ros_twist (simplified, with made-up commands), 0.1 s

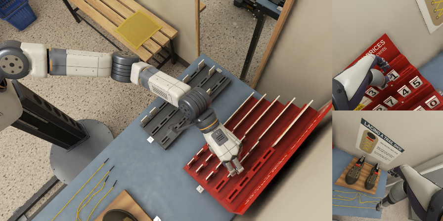R 498 6 506, 0 0 -100, 100 0 0, 96, tips 15 -12 123, 21 106 124, 4 106 125, -13 107 122, -28 104 102. L 661 577 215, 41 1 -91, -91 -3 -41, 19, tips 16 -43 123, 21 -79 127, 4 -75 125, -9 -33 67, -20 -33 62. Base. Camera 713 439 990, -37 10 -92, 55 82 -13

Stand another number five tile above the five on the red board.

right_twist: {linear: {x: 0.000, y: 0.000, z: 0.000}, angular: {x: 0.00, y: 0.00, z: 0.00}}
right_gripper: {position: 0.096}
right_thumb: {thumb_x: 0.000, thumb_y: 0.000, thumb_z: 0.000}
right_index: {index_x: 0.000, index_y: 0.000, index_z: 0.000}
right_middle: {middle_x: 0.000, middle_y: 0.000, middle_z: 0.000}
right_ring: {ring_x: 0.000, ring_y: 0.000, ring_z: 0.000}
right_little: {little_x: 0.000, little_y: 0.000, little_z: 0.000}
left_twist: {linear: {x: -0.193, y: 0.018, z: -0.019}, angular: {x: 0.00, y: 0.00, z: 0.00}}
left_gripper: {position: 0.019}
left_thumb: {thumb_x: 0.000, thumb_y: 0.000, thumb_z: 0.000}
left_index: {index_x: 0.000, index_y: 0.000, index_z: 0.000}
left_middle: {middle_x: 0.000, middle_y: 0.000, middle_z: 0.000}
left_ring: {ring_x: 0.000, ring_y: 0.000, ring_z: 0.000}
left_little: {little_x: 0.000, little_y: 0.000, little_z: 0.000}
cmd_vel: {linear: {x: 0.000, y: 0.000}, angular: {z: 0.00}}
